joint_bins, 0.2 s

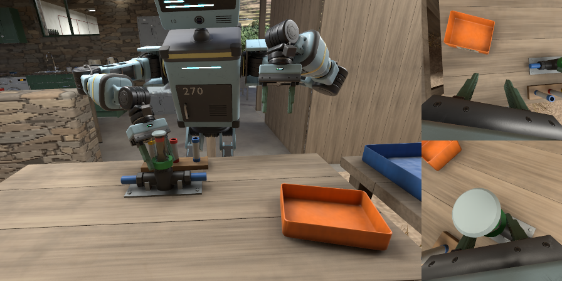R joints 112 31 -94 91 -103 50 16, 621 -59 85, 38 43 -82, 75 -67 0, 58. L joints 99 50 -50 111 -109 103 43, 543 270 220, 38 -5 -92, -14 -99 0, 58. Torso joints 405. Camera 1199 157 380, -92 -11 -36, -11 99 -3

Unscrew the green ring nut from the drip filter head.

121 127 139 107 174 132 41 102 128 128 128 128 128 128 128 134 128
